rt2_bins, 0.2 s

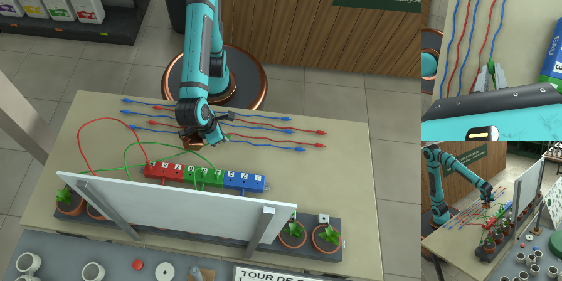R 589 136 50, -20 40 -89, 89 46 0, 15. Camera 1138 201 1023, -48 -10 -87, -17 99 -2

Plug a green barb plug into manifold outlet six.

0 111 104 158 91 108 151 255
